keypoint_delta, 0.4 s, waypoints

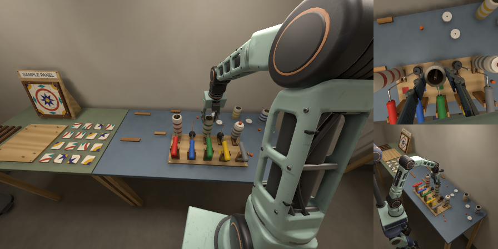R 127 484 517, -1 98 18, 100 0 7, 53. Base. Camera 675, 0 72 70, 100 0 0

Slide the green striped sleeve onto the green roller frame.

R500500500480500498520500501 B500500500
